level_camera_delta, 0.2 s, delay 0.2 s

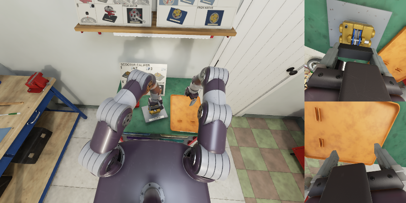R 297 779 519, 0 100 1, -28 -1 96, 94. L 22 796 452, 0 100 -2, 96 0 27, 77. Base. Camera 920, 0 84 54, 100 0 0

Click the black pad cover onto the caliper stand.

R500500500 L495502517501499500490 B500500500
